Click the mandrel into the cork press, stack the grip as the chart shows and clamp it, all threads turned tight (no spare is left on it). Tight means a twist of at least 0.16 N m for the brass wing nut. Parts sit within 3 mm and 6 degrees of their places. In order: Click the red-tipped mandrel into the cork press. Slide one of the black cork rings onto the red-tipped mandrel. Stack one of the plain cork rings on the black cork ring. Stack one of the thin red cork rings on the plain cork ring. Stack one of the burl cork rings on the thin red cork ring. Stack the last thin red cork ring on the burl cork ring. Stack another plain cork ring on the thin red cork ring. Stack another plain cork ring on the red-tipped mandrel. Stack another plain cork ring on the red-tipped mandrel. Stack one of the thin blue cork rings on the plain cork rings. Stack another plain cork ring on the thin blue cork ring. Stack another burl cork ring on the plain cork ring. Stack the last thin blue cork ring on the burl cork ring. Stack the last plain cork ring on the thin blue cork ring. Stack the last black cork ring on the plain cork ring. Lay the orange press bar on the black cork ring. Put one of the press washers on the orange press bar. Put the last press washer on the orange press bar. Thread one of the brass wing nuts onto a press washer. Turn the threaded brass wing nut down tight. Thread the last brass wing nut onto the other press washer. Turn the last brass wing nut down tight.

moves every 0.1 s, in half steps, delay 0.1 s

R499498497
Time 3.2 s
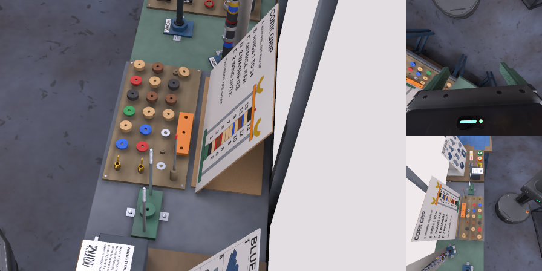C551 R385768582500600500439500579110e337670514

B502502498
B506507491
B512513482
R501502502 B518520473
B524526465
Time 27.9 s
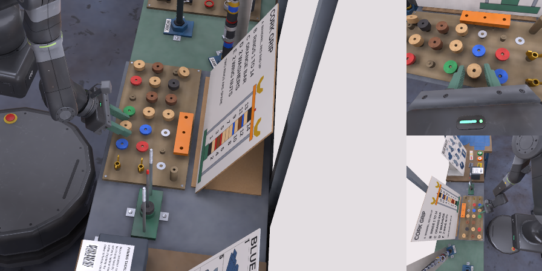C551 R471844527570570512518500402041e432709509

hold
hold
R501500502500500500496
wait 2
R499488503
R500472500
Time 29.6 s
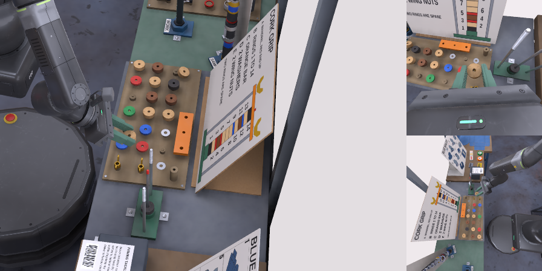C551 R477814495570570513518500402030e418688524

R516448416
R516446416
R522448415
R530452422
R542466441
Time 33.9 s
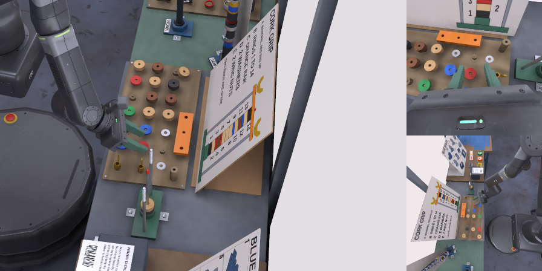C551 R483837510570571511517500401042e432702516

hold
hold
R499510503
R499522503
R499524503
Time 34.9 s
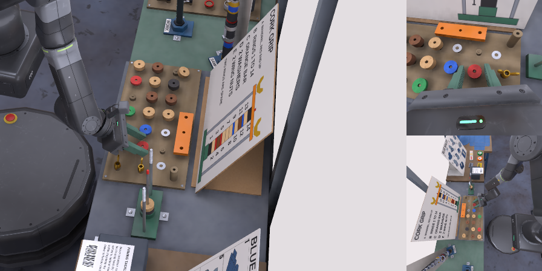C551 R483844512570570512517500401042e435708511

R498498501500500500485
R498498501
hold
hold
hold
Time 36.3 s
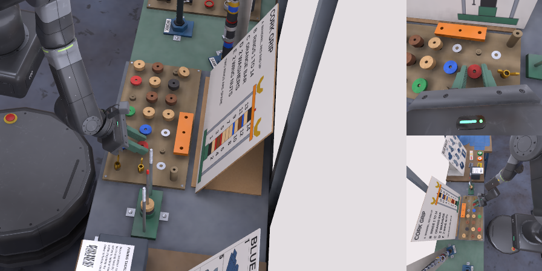C551 R483843512570570512517500401030e435708512

R497432476
R497426455
R498428438
R499432428
R498436427
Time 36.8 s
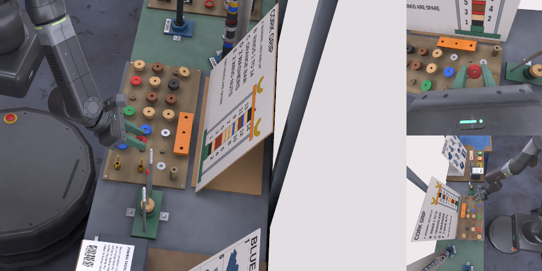C551 R483827503570570512517500401030e426695520

R497438425
R496438423
R497438425
R499438424
R506440424
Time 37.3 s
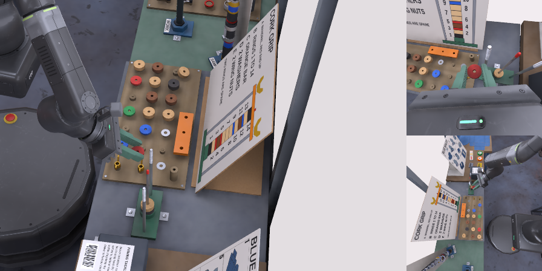C551 R482810482570570512517501401030e419690522

R515442426
R530456445
R539474468
R530488487
hold
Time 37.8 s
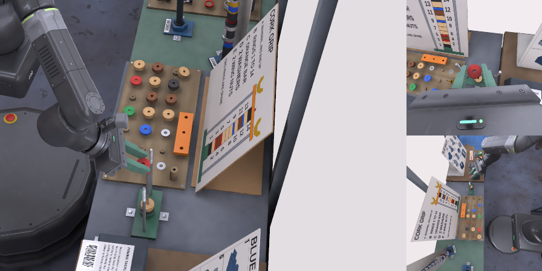C551 R488798465570571513517501401030e418691520

hold
hold
hold
R498508501497500499500
R498518501
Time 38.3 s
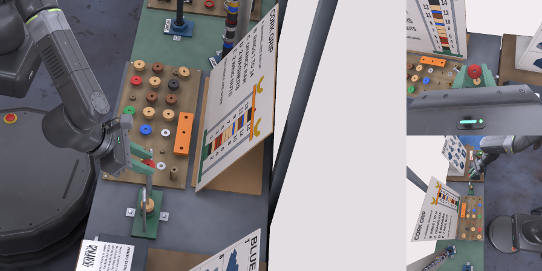C551 R489797465570570512517500401030e419691520

R498522501
R499522503
R499536503
R499556503
R498580501
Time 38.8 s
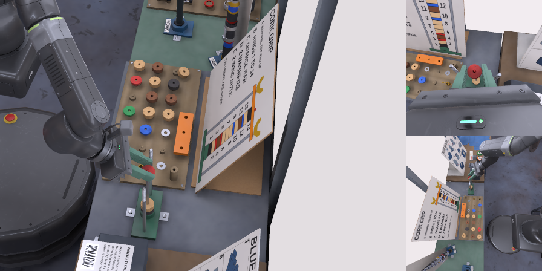C551 R489804465570570511517499401030e421694517

R498594501
R498598501
R499594503
R499574503
R498550501500500500512
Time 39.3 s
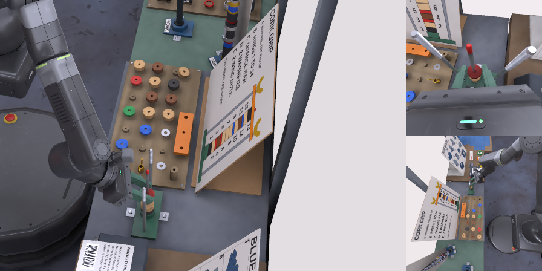C551 R489829464570570512517499401030e427708506

R498524501
hold
hold
hold
hold
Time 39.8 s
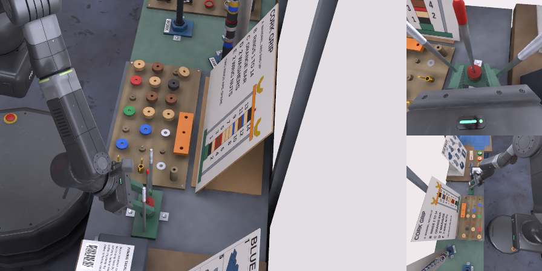C551 R489836464570570512517500401042e428713502

hold
hold
hold
R481496500
R462494499
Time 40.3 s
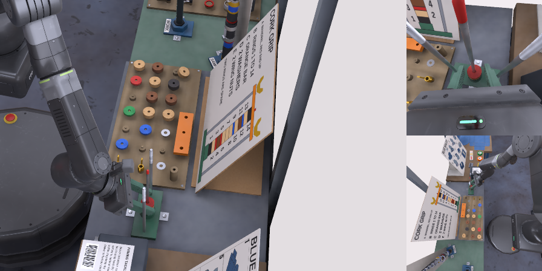C551 R489836464570570512517500401042e429713502

R445492514500498500500
R441490537500496500500
R460494570500496500500
R486500594500494500500
R506502605
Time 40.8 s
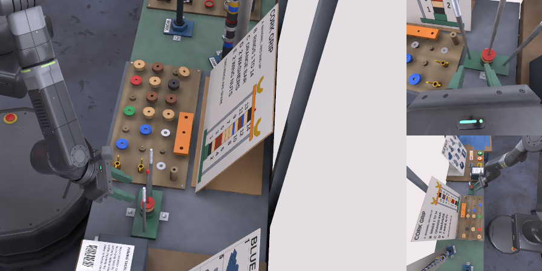C551 R478834474570570513519499402042e422708503

R509502606500494500500
R512504607500494500500
R511504605501494502500
R511504605501494502500
R511502605500494500500
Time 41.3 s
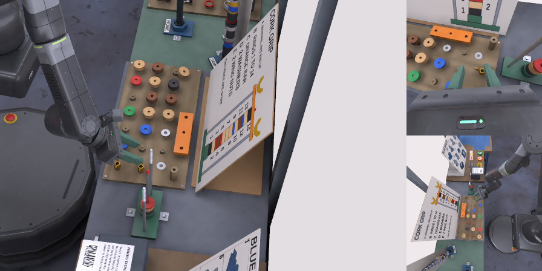C551 R481836502568571517524499403042e428703512

R510504608
R509504606502496499500
R511502605502494499500
R511502605502494499500
R511504605500494500500
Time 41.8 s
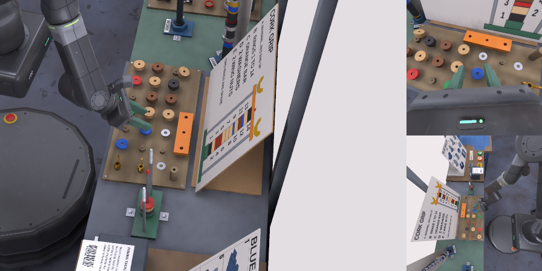C551 R484837530568571520528500404042e437701522

R510504603500494500500
R510502592502494499500
R507502575
R504500542501498497500
hold
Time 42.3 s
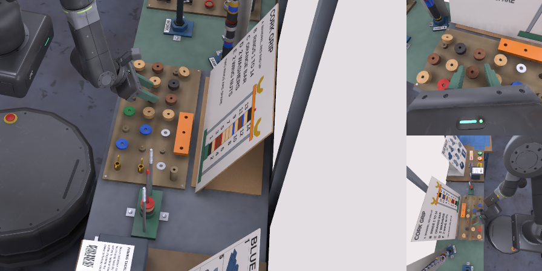C551 R487838554567571522532500405042e447702532

R498498501
hold
R498502501
R500512500
R500522500
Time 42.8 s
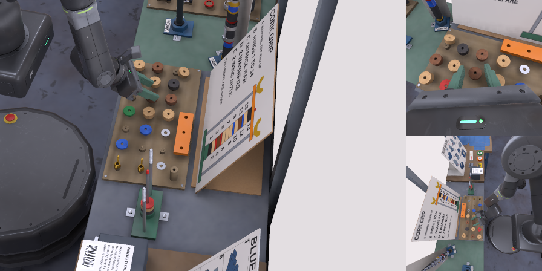C551 R487839554567570523532500405042e448703532

R498522501
R498518501
R498512501
R498506501
hold
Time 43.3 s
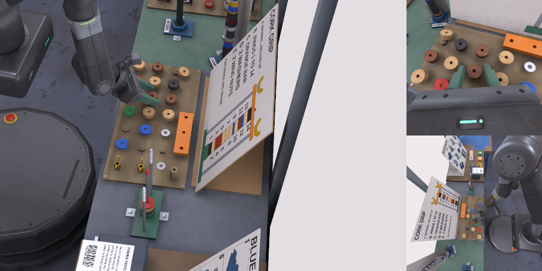C551 R487844554567570523532500405042e451709529

R498500501
R498500501501500502485
hold
hold
hold
hold
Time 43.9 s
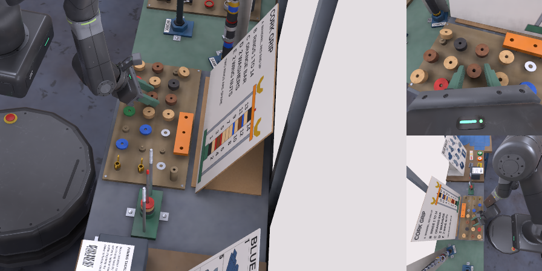C551 R487844554567571523532500405042e452709529

hold
hold
R498498501499500498495
hold
hold
R498488501
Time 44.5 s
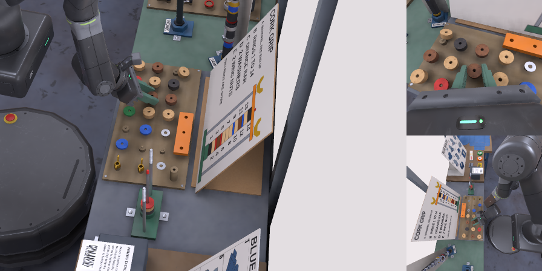C551 R487844554567570523532500405031e451709529

R499472498
R497446483500502500500
R495428461500504500500
R494428434498504501500
R496438414498504501500
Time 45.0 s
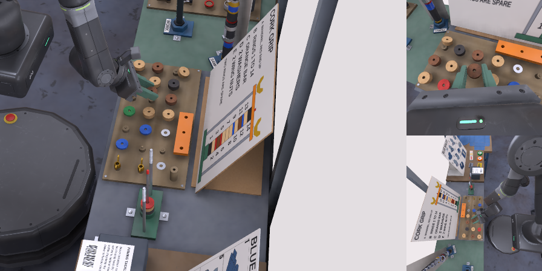C551 R487834550568570522531500405031e443698533

R496446403500506500500
R496448398500506500500
R495450396498506501500
R496450398498506501500
R494450399498506501500
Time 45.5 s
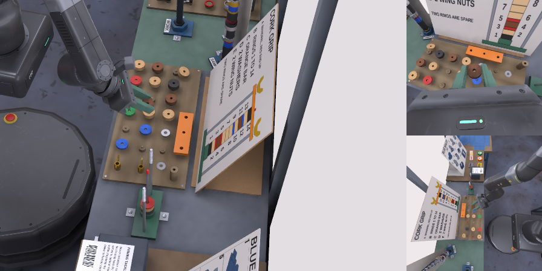C551 R485819524568570519527500404031e427687534

R494450399500506500500
R494448399
R495450401500504500500
R495450401498506501500
R498452399497506499500
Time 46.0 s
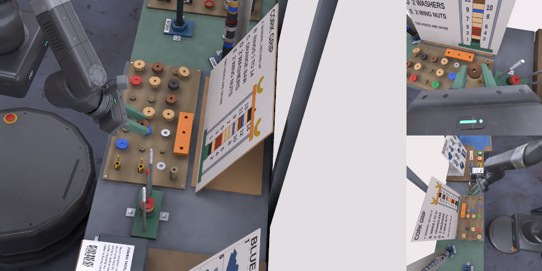C551 R484805497569571517523501403031e418684531

R505458397499506498500
R514470399500506500500
R526486410
R531500431499504498500
R520502463
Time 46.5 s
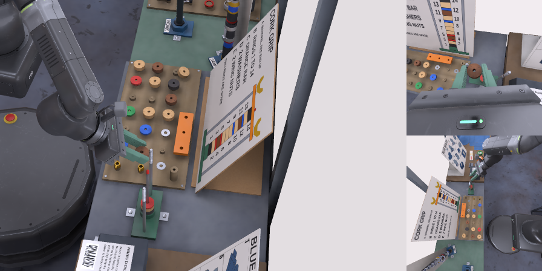C551 R487796470569571513519500402031e417688523

R506500490
hold
hold
R499506503498500501500
R499514503
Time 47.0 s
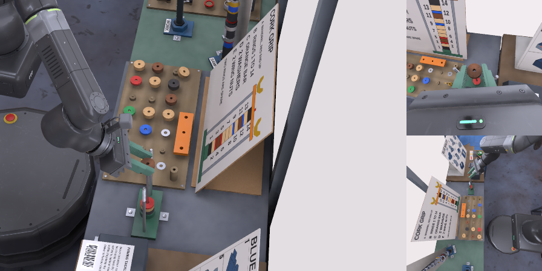C551 R489797464570570512517500401031e419691520

R499520503
R498522501
R498536501
R499554503
R499574503
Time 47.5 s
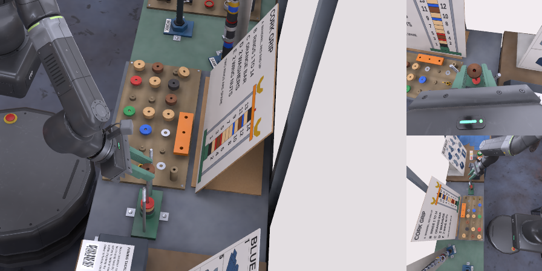C551 R489804464570571512517499401031e421694517

R499590503
R498596501
R498590501
R499570503
R499546503500500500511
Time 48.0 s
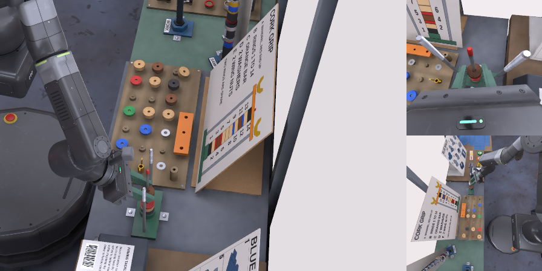C551 R489827464570571512517500401031e427707506

R498522501
hold
hold
hold
hold
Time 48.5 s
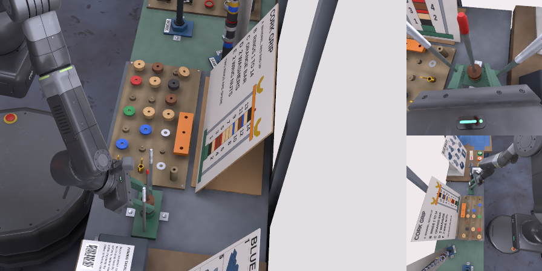C551 R489833464570571512517500401042e428712503

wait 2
R481496500
R461494500
R442492516500498500500
R436490538500494500500
R453496570500492500500
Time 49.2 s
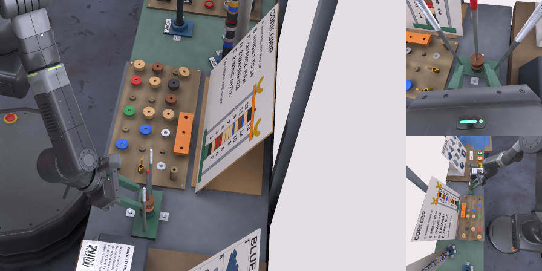C551 R480833466570571513518500402042e424709503

R475500596500492500500
R491506610501492502500
R497506609501492502500
R497506609500492500500
R498504610500490500500
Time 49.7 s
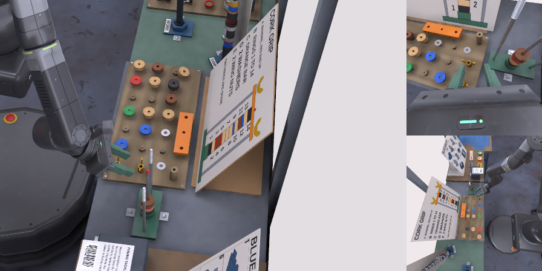C551 R476833492568571518525500403042e424703509

R498506610500490500500
R500506609500492500500
R498506610500492500500
R498506610500490500500
R497506609502490499500
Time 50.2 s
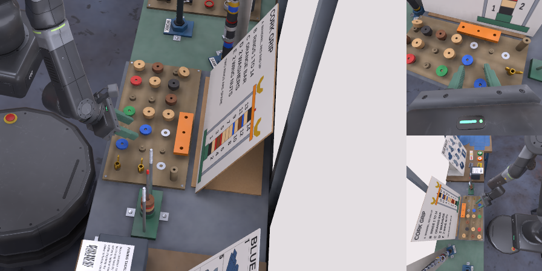C551 R475835521566571522533499405042e430699517

R497506609502492499500
R498506610502492499500
R498506610502492499500
R498504610500492500500
R497504609500490500500
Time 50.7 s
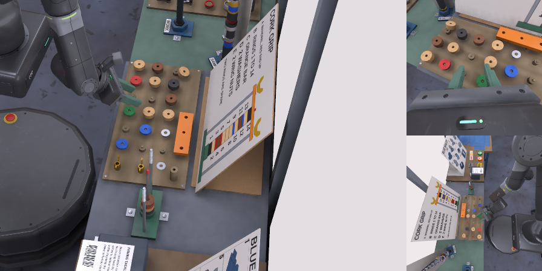C551 R475837550565571527539500408042e440701524

R497506597502492499500
R497504578502494499500
R499502545
R499500514501498497500
hold
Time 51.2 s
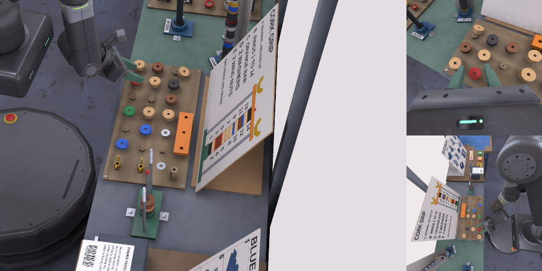C551 R475838569563571531544499410042e451705534

hold
hold
hold
R499512503
R499524503
R499524503
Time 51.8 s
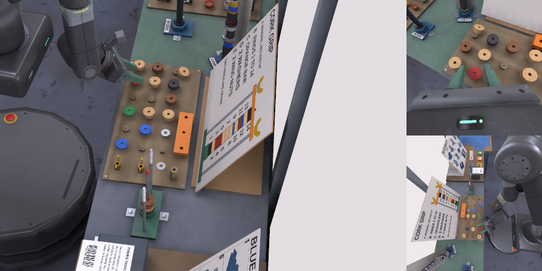C551 R475840569564571531544499410042e452707532

R498518501
R498512501
R498506501
R498502501
hold
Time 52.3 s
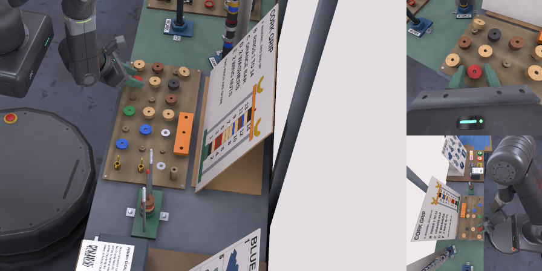C551 R475844570564570531544500410042e455713530

R498500501501500502485
hold
R499498503500500500500
hold
hold
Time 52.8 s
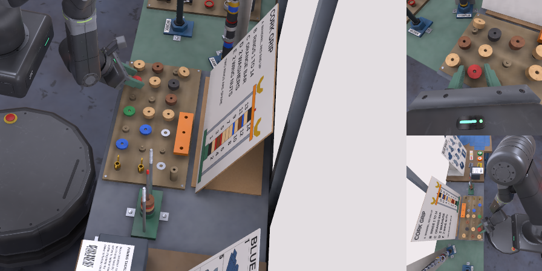C551 R475844570563571531544500410036e455712530

hold
hold
R498500501500500500495
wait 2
R498488501
R498472497
R499448479500504500500
R502432457500506500500
